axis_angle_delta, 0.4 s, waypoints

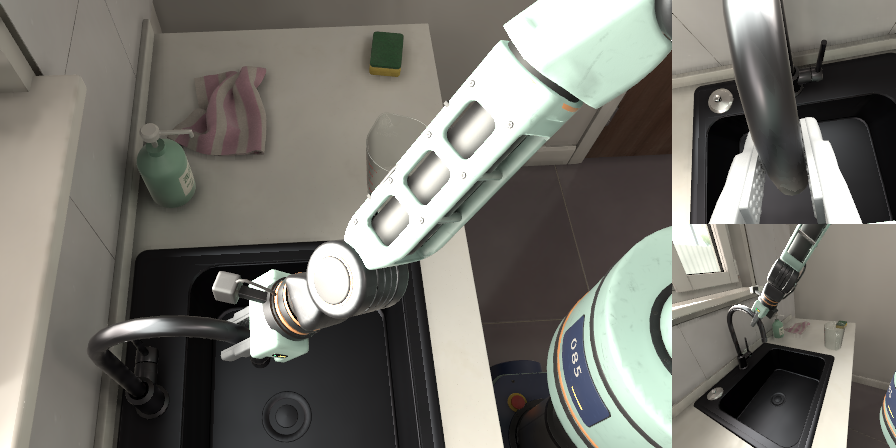R 656 -16 1079, 67 2 -74, 3 -100 -1, 23. Camera 543 219 1809, -4 -47 -88, -100 6 1

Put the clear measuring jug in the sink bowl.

position: -0.2 0.0 0.2; rotation: -0.17 -0.43 0.89 0.2; gripper: 5.0
